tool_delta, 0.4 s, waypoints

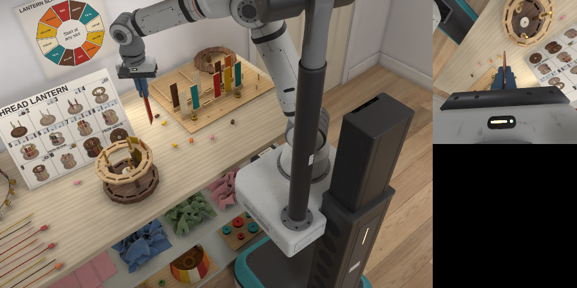R -294 770 976, 0 100 1, -100 0 5, 4. Base. Camera 1092, -6 72 69, 100 9 0

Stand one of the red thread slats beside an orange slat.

R575516548500501476496
